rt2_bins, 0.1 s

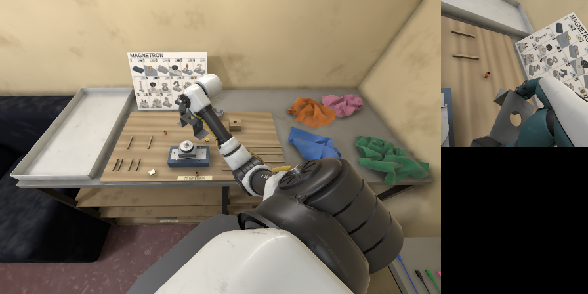R 537 -304 161, 0 -1 -100, 99 16 0, 76, tips 16 3 124, 24 93 125, 6 93 125, -10 42 57, -22 41 51. Base. Head -41 53. Camera 48 -53 677, 45 -39 -80, -65 -76 0

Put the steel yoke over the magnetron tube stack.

0 122 135 132 127 128 143 93 128 128 128 128 128 128 128 128 128 128 128 128 128 128 128 128 128 128 128 128
